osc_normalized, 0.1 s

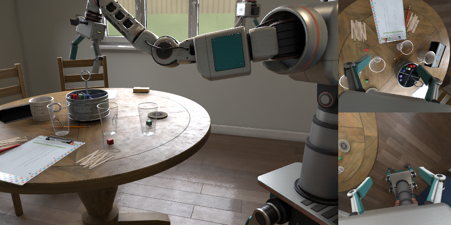R 495 20 360, 0 0 -100, 0 -100 0, 144. L 596 774 299, 16 26 -95, 92 31 24, 144. Camera -526 1022 481, 82 -47 -32, -49 -87 -1

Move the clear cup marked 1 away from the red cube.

[0.000, 0.000, 0.000, 0.000, 0.000, 0.000, -1.00, 0.017, -0.060, -0.074, -0.020, 0.029, -0.081, -1.00]
